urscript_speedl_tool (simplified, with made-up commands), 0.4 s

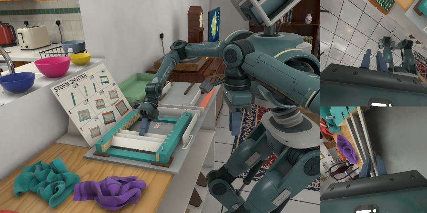R -101 561 1041, -24 71 -67, 24 71 66, 18. L 184 363 678, 0 100 0, 0 0 100, 18. Base. Camera 616, -2 39 92, 100 5 0

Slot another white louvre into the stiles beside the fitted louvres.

right: speedl(in_tool([0.000, 0.000, -0.015, 0.00, -0.01, 0.00]), a=5)
right: rq_move(214)
left: speedl(in_tool([0.000, 0.000, 0.000, 0.00, 0.00, 0.00]), a=5)
left: rq_move(214)
set_base([0.000, 0.000, 0.000])
